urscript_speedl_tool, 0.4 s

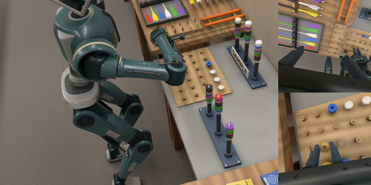R 24 1207 1359, 46 88 11, 20 2 -98, 28. L 27 873 1671, 0 100 0, 21 0 -98, 110. Base. Camera 2049, -11 72 69, 99 16 0

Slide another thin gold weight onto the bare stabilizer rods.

speedl(in_tool([0.028, 0.209, -0.101, 0.00, 0.00, 0.00]), a=5) # right
rq_move(216) # right
speedl(in_tool([0.000, 0.000, 0.000, 0.00, 0.00, 0.00]), a=5) # left
rq_move(0) # left
set_base([0.000, 0.000, 0.000])
